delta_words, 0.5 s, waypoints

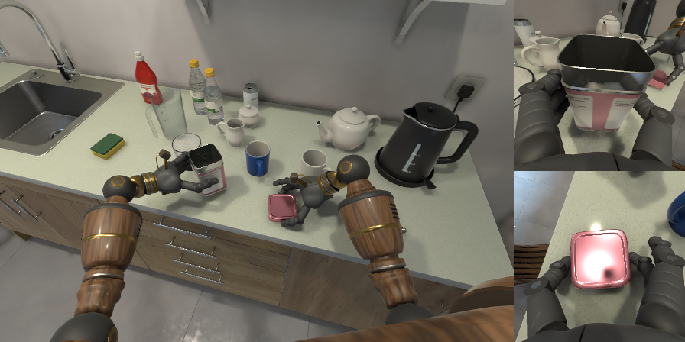R 81 658 444, -65 75 5, -3 -9 100, 82, tips 0 -50 145, 23 77 145, 0 50 147, -23 77 145. L -151 589 529, 84 22 49, 50 -1 -86, 74, tips 0 49 145, 23 -43 146, 0 -43 146, -23 -43 146. Camera 679, 0 75 67, 100 0 0

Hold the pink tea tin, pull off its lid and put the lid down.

R down 6 tipaway 0 close 14t500509500i500500500m500486500r500500500 L up 1 close 15t500465494i500520497m500520497r500520497
